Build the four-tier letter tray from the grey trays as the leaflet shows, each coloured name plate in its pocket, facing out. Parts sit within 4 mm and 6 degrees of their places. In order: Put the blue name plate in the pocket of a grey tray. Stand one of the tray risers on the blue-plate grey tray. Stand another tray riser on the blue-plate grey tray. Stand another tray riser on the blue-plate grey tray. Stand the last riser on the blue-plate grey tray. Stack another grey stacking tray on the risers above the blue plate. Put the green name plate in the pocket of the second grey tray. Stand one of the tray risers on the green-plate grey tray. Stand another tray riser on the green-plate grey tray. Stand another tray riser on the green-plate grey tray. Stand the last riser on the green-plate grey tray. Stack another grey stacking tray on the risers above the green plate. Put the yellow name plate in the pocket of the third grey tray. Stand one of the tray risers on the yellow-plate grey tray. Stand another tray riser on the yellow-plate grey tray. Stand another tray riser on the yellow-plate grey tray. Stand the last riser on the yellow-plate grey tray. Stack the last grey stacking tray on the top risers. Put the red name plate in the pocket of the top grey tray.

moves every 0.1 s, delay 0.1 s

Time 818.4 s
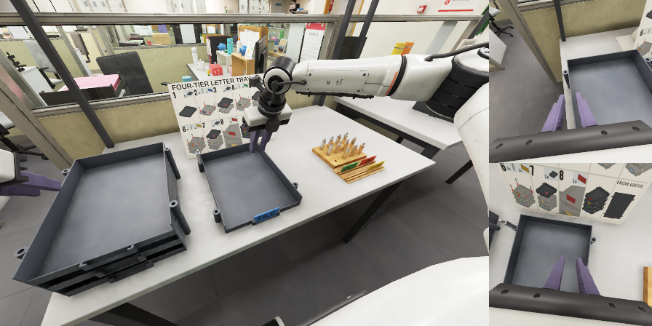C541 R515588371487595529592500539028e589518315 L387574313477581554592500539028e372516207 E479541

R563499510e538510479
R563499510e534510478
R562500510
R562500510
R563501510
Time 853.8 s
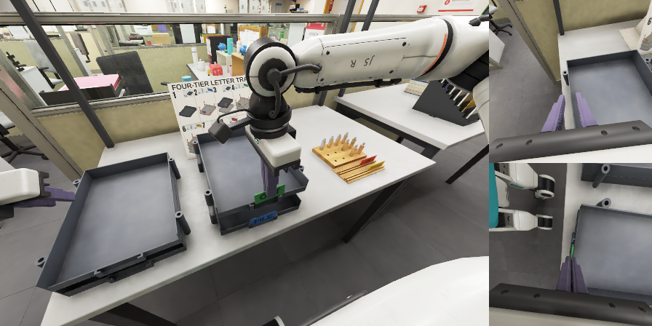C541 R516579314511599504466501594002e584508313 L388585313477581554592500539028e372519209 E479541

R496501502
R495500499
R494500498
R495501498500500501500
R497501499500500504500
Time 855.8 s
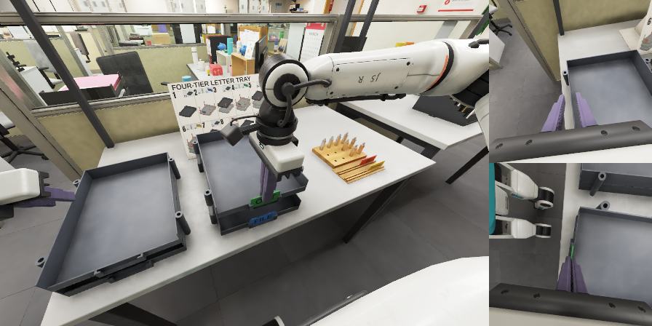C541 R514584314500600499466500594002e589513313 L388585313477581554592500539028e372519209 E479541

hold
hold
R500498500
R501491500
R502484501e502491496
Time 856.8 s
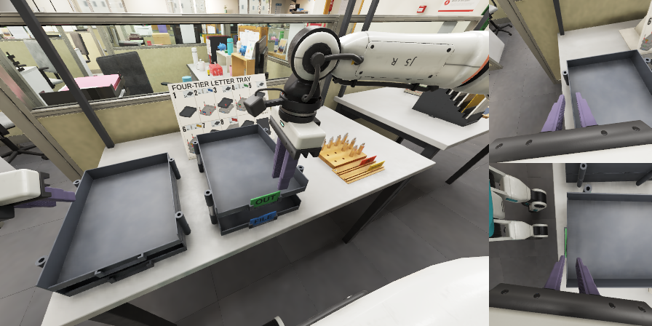C541 R525577323496600502482498598028e599513308 L388585313477581554592500539028e372519209 E479541

R551500539502523504500e537518474
R552502539502523504500e531518475
R552502540503522504500e525519478
R552503540503522503500e519515481
R552504540502523503500
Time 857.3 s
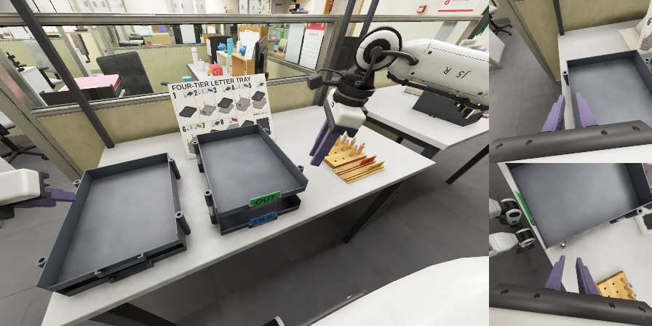C541 R553577344489599508525495597028e618525295 L388585313477581554592500539028e372519209 E479541

R552505540502523504500
R552507540503523504500
R552510540503523504500
R552512540503523504500
R551515540503523504500
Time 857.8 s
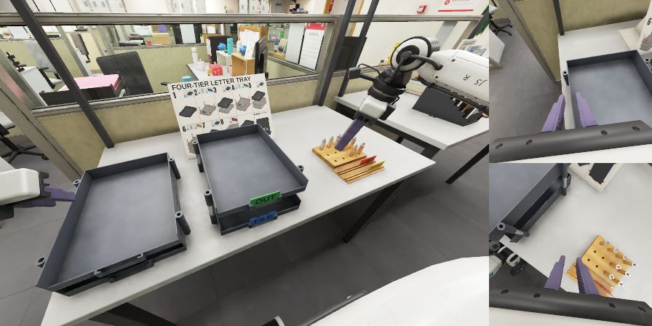C541 R582581366485597517564496576028e624530288 L388585313477581554592500539028e372519209 E479541

R550518539503523503500
R548520538503522503500e494497507
R543520535503520503500
R533521527503515502500
R521525518502510501500
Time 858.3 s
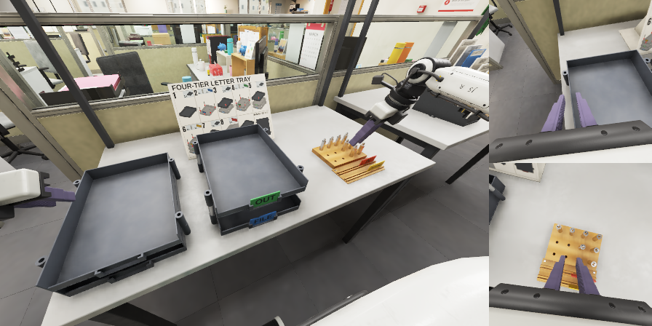C541 R608592385487596526589500545028e621531292 L388585313477581554592500539028e372519209 E479541

R509528510502505500500
R502529504
R500523501
R499514500
R499506500
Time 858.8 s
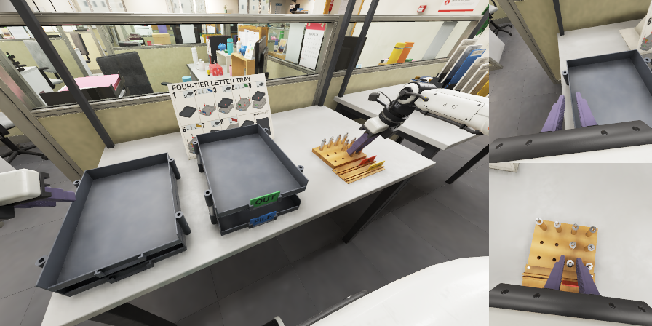C541 R612605389488595528592500539028e619534295 L388585313477581554592500539028e372519209 E479541

hold
hold
hold
hold
R500500500500500500472
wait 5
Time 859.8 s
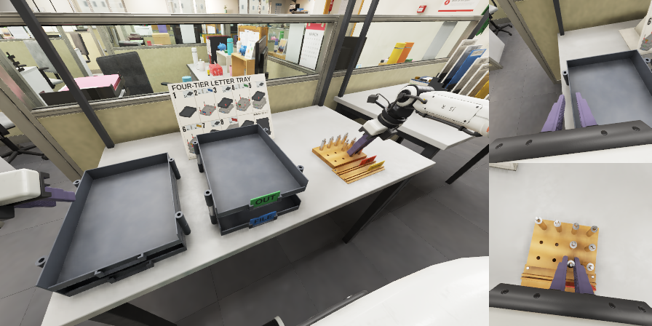C541 R612606389488595528592500539015e620534295 L388585313477581554592500539028e372519209 E479541

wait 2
R500496500
R499490500
R493484499
R482482497
R469478496
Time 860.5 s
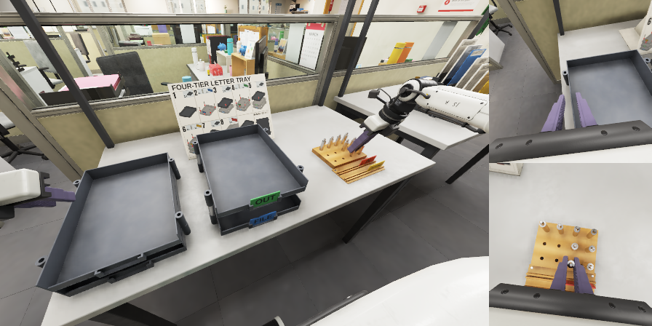C541 R610601388488595529592500539014e620533294 L388585313477581554592500539028e372519209 E479541

R457473494
R449470492
R447469492e494487505
R446471492e490484509
R444473492
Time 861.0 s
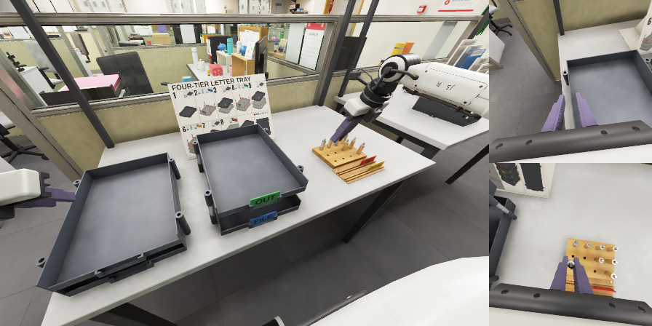C541 R584586384489595529592499539014e619529294 L388585313477581554592500539028e372519209 E479541

R443476491
R442479491
R441483491
R440485492
R440488491e471482518
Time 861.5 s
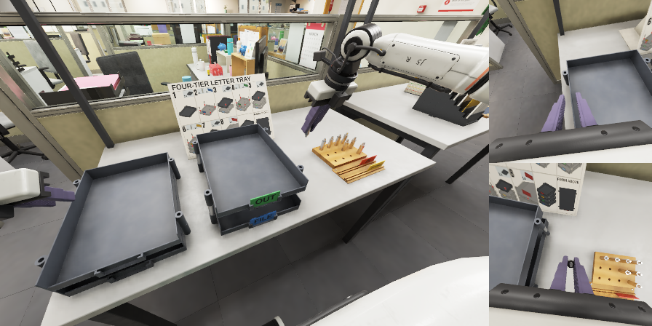C541 R552574379488595529592499539014e610521302 L388585313477581554592500539028e372519209 E479541

R439490491e468482517
R439491491e465486517
R439493491e461487516
R439495491e458487514
R439495491
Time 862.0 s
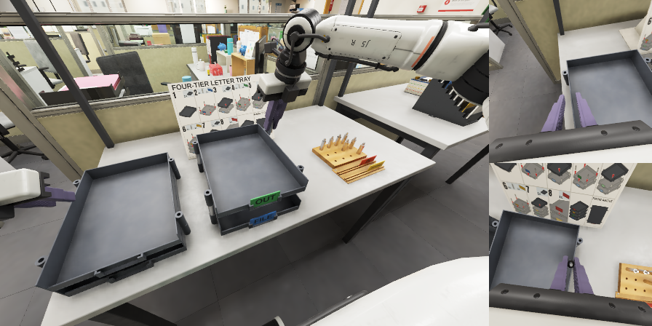C541 R518569374489595528592499539014e590512312 L388585313477581554592500539028e372519209 E479541

R438495491
R439495491
R439496491
R439496491
R441496492
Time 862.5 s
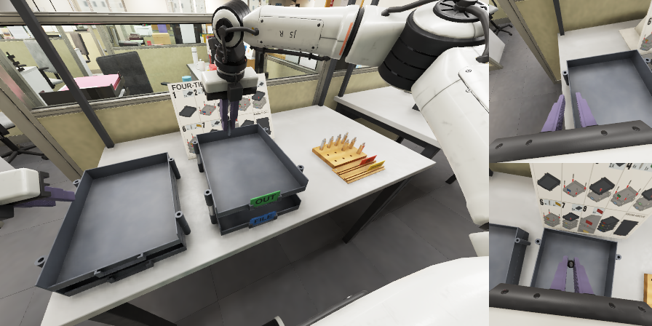C541 R484566369489595528592500539014e562508317 L388585313477581554592500539028e372519209 E479541

R446497492
R457500494
R471505497
R484510499
R494512500
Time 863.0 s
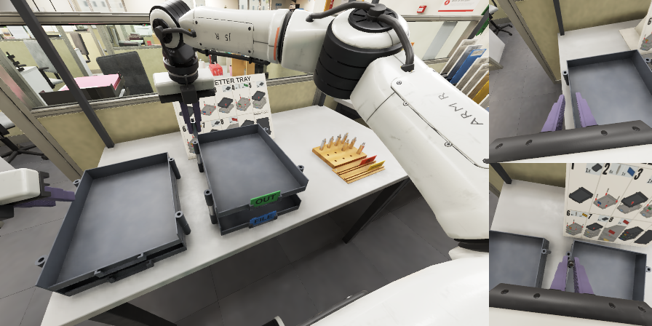C541 R461567365488595528592500539014e537509315 L388585313477581554592500539028e372519209 E479541

R499510500
hold
hold
hold
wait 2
R498501507
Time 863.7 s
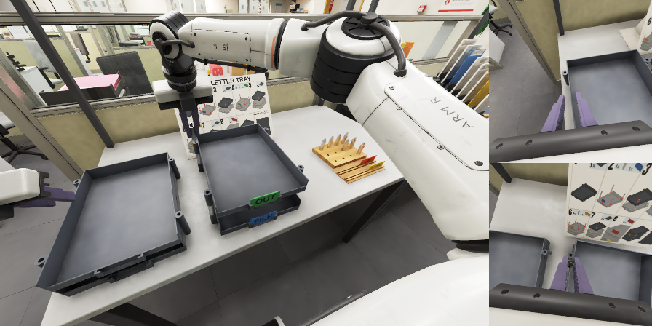C541 R460570365488595528592500539014e536511315 L388585313477581554592500539028e372519209 E479541

R495503513
R495505511
R497506506
R499506503
R500507501
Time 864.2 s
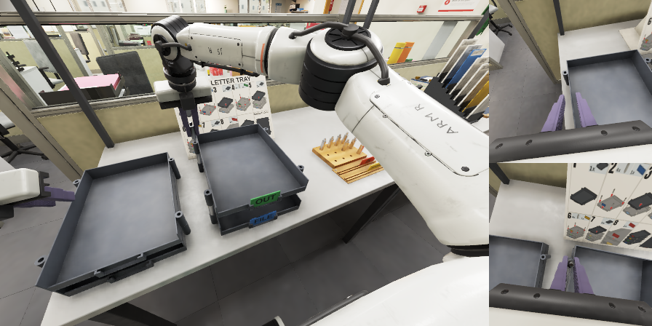C541 R458572370488595528592500539014e532514315 L388585313477581554592500539028e372519209 E479541

R500510500
R500511500
hold
R500501500
hold
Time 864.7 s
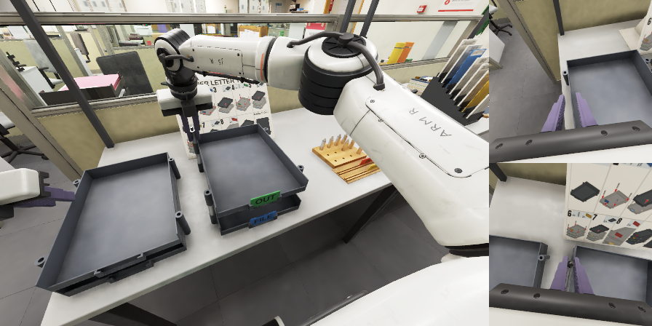C541 R458577370488595528592500539014e532516315 L388585313477581554592500539028e372519209 E479541

R500500500
hold
hold
R500500500500500500514
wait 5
R502497496
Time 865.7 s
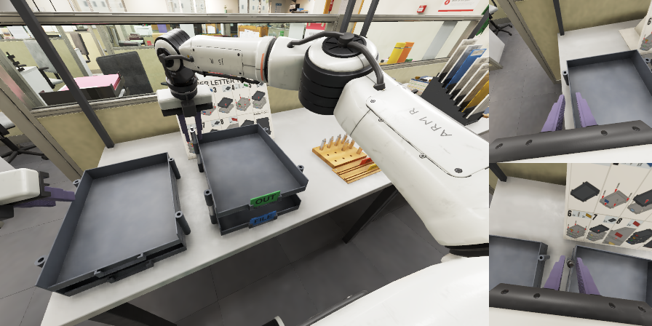C541 R458577370488595528592500539028e532516315 L388585313477581554592500539028e372519209 E479541

R505491489e511488500
R509487485
R514486484
R524491492
R538497504
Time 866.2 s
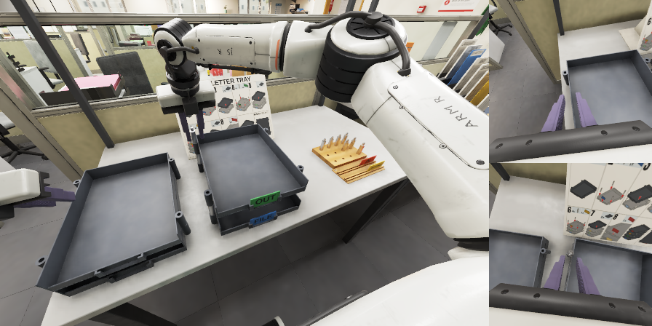C541 R462572364488595529592500539028e540510316 L388585313477581554592500539028e372519209 E479541

R550503513
R557506517
R561506519
R562506519
R561506518e546505494
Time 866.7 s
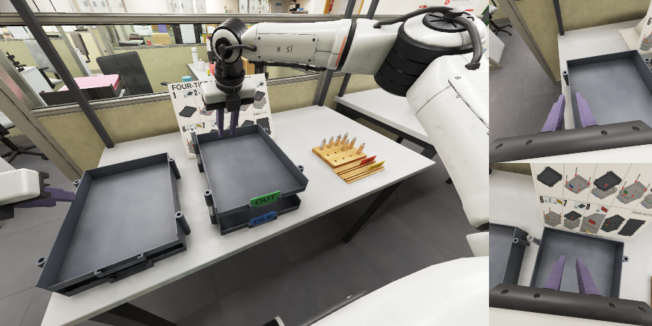C541 R489573371488595529592500539028e565510318 L388585313477581554592500539028e372519209 E479541

R561506518e543506492
R561505519e541509490
R562506519e537511489
R561507519e534512488
R561509518e530511488
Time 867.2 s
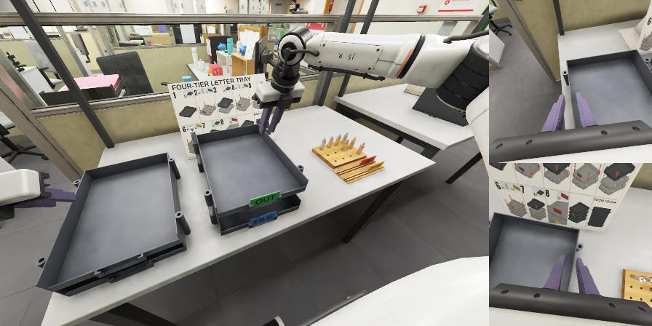C541 R523576381487595529592500539028e589515314 L388585313477581554592500539028e372519209 E479541

R560512518
R560514519
R559516518
R558518518
R557519518
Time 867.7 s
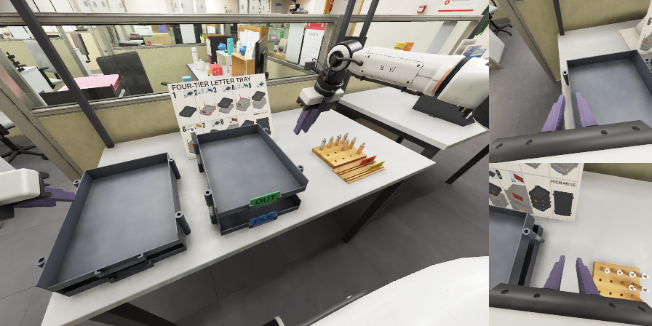C541 R557583391488595528592500539028e604523308 L388585313477581554592500539028e372519209 E479541

R554520517
R544521513
R530523509
R517525505
R507528502e500506501
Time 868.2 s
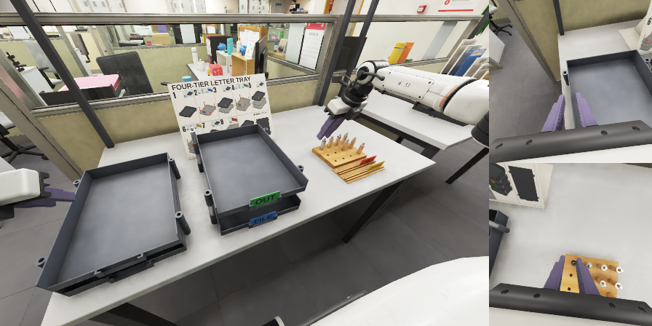C541 R583595399487595528592501539028e607529307 L388585313477581554592500539028e372519209 E479541

R501526501
R499518500
R500510500
hold
hold
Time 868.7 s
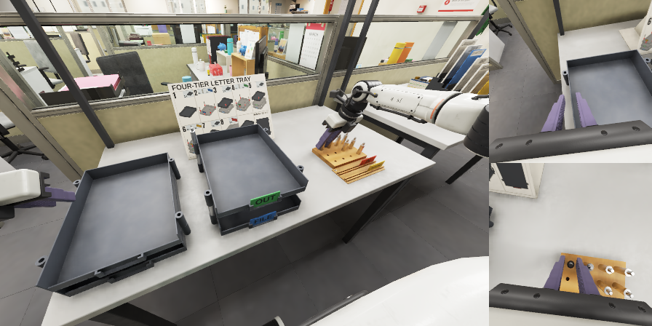C541 R584606400488595528592500539028e606533307 L388585313477581554592500539028e372519209 E479541

hold
hold
R500500500
hold
hold
R500500500500500500472
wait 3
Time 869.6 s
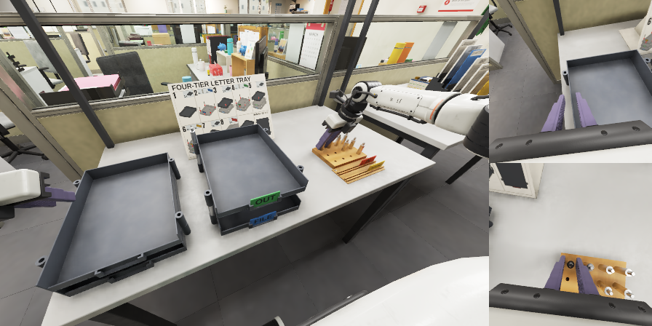C541 R584606400488595528592500539017e606533307 L388585313477581554592500539028e372519209 E479541

hold
hold
R500496500
R500490500
R495484496
R487482489
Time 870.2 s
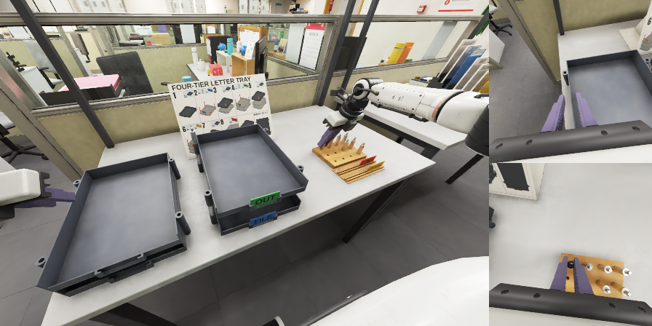C541 R584603400488595528592500539014e606532307 L388585313477581554592500539028e372519209 E479541

R477477481500499500500
R468471473
R463468468499498500500
R461467467
R459469466499499501500
